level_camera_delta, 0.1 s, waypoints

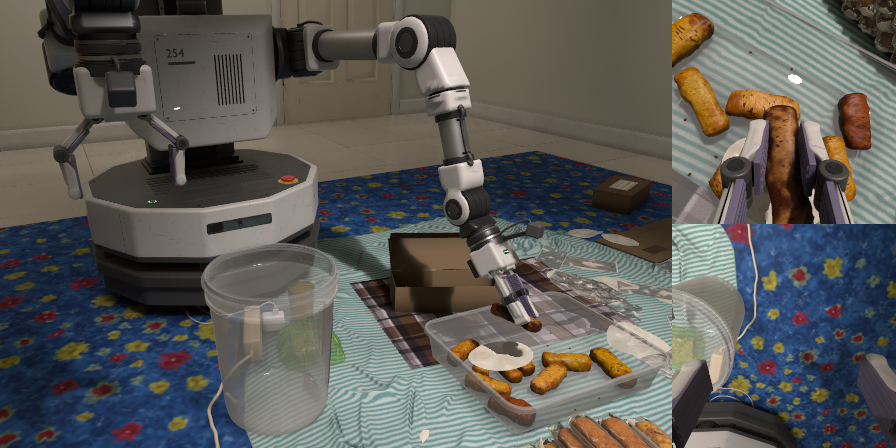R -231 177 579, 0 100 0, -89 0 -46, 96. L 330 483 833, 40 74 -54, -68 -15 -71, 21. Camera 611, 0 35 94, 100 0 0

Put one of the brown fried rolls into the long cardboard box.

R500500500500500500500 L497499581500469512499
